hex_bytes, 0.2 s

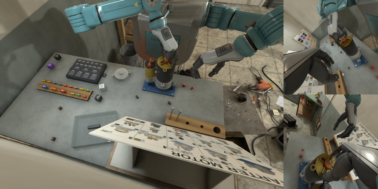R 95 441 447, 1 100 2, 50 1 -86, 43, tips 16 7 124, 15 86 125, 6 45 62. L 214 405 330, 0 100 0, 100 0 -2, 36, tips 15 -21 124, 24 -72 125, 6 -72 125. Base. Camera 668, -3 85 52, 100 4 0

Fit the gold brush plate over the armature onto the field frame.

80080181C800800800B4B8008008008008008008008008008008008008008008009EF800800800800800800800800800800800800
